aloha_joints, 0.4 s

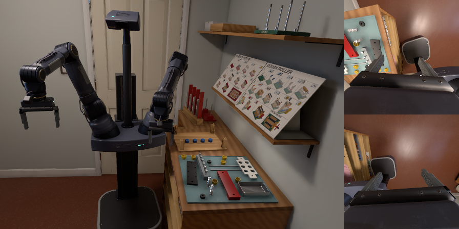R joints -16 1 -34 93 -19 81 -16, 363 -400 351, 0 0 -100, 0 -100 0, 110. L joints -22 26 -2 99 -21 68 7, 427 118 255, -6 4 -100, -40 -91 -2, 96. Torso joints 577. Base. Camera 1322 -121 772, -89 28 -37, 28 96 7
[-0.386, 0.450, -0.028, 1.721, -0.358, 1.193, 0.125, 0.87, -0.271, 0.018, -0.586, 1.619, -0.326, 1.405, -0.276, 1.00, 0.577, 0.000, 0.000, 0.000]

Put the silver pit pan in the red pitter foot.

[-0.114, 0.526, -0.050, 1.666, -0.462, 1.117, -0.436, 0.87, -0.272, 0.017, -0.586, 1.619, -0.327, 1.406, -0.275, 1.00, 0.577, 0.000, 0.000, 0.000]
